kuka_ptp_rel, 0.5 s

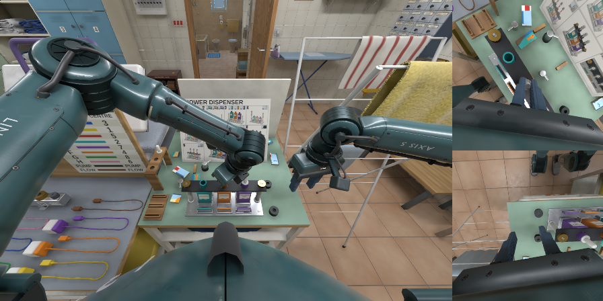R joints 91 60 -94 126 -91 87 55, 361 -223 185, 0 0 -100, -19 98 0, 46. L joints 106 0 -117 102 86 -80 145, 411 8 154, 29 29 -91, 71 -70 1, 11. Torso joints 452. Base. Head 0 44. Camera 112 0 564, 72 0 -69, 0 -100 0

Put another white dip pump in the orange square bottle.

L: PTP_REL {A1 0.01, A2 -0.17, A3 -0.09, A4 0.11, A5 -0.20, A6 -0.06, A7 0.33}
L: GRIP(25.5)
